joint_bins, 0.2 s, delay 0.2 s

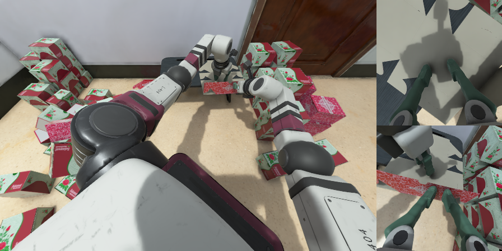R joints 74 -14 23 -154 41 -25, 627 203 256, 56 57 -60, 72 -69 1, 14. L joints 62 33 36 -154 81 -3, 659 317 218, 36 4 -93, 12 -99 0, 36. Torso joints 18. Camera 100 47 654, 41 37 -83, 68 -74 0

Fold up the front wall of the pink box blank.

125 127 126 127 116 126 35 128 128 128 128 128 128 92 128
